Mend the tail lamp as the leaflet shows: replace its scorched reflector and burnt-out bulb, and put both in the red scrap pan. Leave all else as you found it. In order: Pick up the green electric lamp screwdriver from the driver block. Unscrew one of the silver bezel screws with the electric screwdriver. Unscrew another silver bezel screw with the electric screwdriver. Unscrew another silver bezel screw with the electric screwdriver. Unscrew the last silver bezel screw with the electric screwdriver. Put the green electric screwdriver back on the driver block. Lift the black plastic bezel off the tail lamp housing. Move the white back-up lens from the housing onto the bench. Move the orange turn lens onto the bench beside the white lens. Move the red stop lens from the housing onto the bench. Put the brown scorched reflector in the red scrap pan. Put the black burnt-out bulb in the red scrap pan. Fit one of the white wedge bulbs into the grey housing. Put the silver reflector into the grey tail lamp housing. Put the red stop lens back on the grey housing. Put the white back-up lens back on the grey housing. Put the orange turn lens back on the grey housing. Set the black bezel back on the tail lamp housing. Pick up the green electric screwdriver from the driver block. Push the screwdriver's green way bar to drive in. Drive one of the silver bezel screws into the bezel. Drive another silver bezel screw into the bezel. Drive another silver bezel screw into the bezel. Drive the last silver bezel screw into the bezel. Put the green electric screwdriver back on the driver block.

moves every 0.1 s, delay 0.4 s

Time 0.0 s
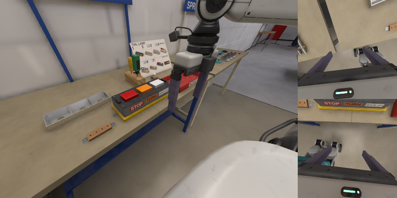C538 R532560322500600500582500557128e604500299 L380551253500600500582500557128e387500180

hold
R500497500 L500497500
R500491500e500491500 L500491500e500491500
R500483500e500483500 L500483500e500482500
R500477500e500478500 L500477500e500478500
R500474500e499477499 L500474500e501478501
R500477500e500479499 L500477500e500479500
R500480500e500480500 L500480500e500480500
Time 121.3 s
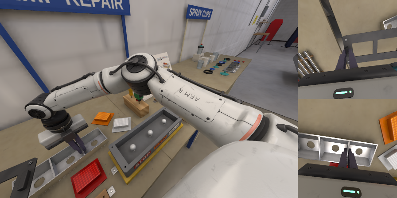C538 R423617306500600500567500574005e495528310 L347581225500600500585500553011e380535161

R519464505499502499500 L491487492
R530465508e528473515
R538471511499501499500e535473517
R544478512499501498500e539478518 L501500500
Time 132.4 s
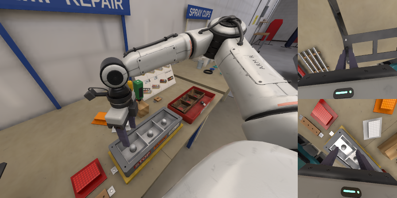C538 R479592307503600500514500599072e549510330 L340571218500600500585500553011e380533162

R471505478499482502500e470504492
R471506479499482502500
R471507479500483501500
R472510479500483501500
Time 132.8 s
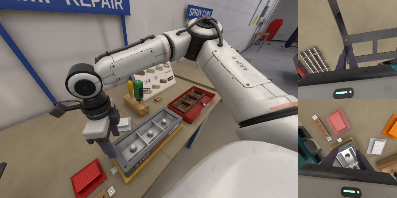C538 R467593299503600501489500599072e533510328 L340571218500600500585500553011e380533162

R473513480500482501500
R475517483500482501500
R479520485499483501500e479513490
R487521490499487501500
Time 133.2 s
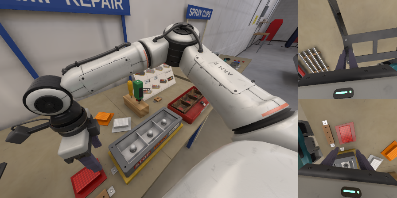C538 R453596288502600501460500591072e519513324 L340571218500600500585500553011e380533162

R494518495500490501500
R498510498500494501500
R499503500
hold
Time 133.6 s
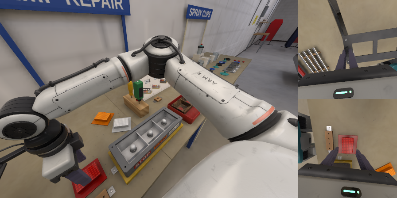C538 R443604281501600500437501578072e507519318 L340571218500600500585500553011e380533162

hold
R500509500
R500518500
R500521500
R500518500
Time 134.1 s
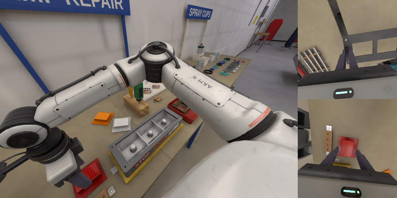C538 R442608280500600500432500573072e504522318 L340571218500600500585500553011e380533162

R501511500
R500503500
hold
R500499500500500500478
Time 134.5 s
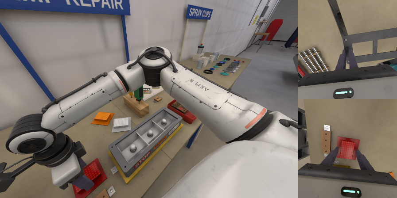C538 R442614280500600500432500573072e504526318 L340571218500600500585500553011e380533162

hold
R500500500
hold
hold
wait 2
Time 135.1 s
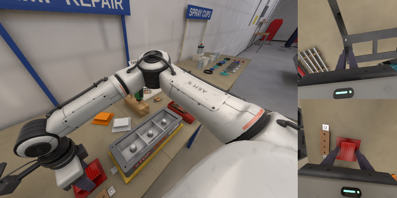C538 R442617280500600500432500573072e503527318 L340571218500600500585500553011e380533162

R500500500500500500493
hold
R500500500500500500504
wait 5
R500493500
R500484500
R502473501500500501500e507482501
R505465504501500501500
R514460508501500501500
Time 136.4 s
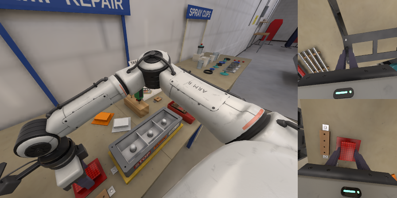C538 R442617280500600500432500573055e503527318 L340571218500600500585500553011e380533162

R523460514501500501500
R533468520501500501500e538479514
R540478523502500500500
R544489525502500500500
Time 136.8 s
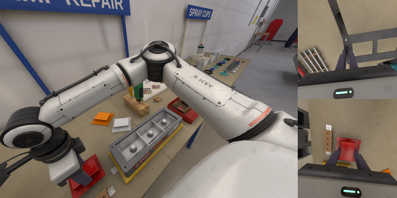C538 R443606281499600501432499573055e506521319 L340572218500600500585500553011e380533162

R545497526501500500500
R545504527501500500500e551504515
R542508525502500500500e549504511
R535509520502500500500e540505506
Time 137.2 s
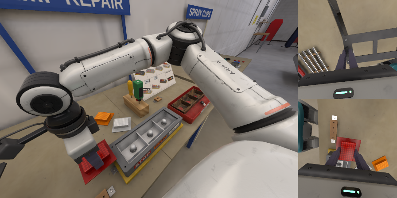C538 R456592289497600503432495573055e523512325 L340571218500600500585500553011e380533162

R525508514501500500500e529505503
R513504507
R504501502
hold
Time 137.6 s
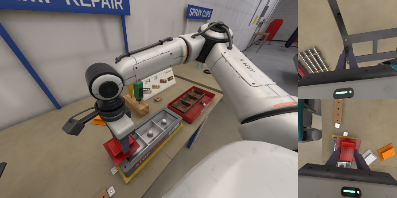C538 R473592299495600505432493573055e545513331 L340571218500600500585500553011e380533162

hold
hold
hold
hold
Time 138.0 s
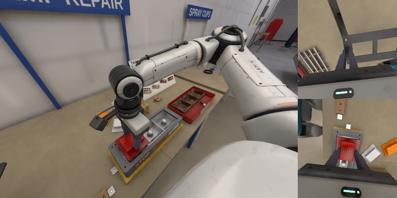C538 R483595304495600506432492573055e553515332 L340571218500600500585500553011e380533162

R500504500
R500507500499500501500
R500508500
R500506500
R501503498
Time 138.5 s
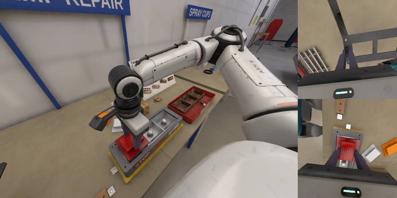C538 R483595304495600506432492573055e553515332 L340571218500600500585500553011e380533162

R502501496
R501502497498500498500
R499503499496500497500
R499504499496500496500
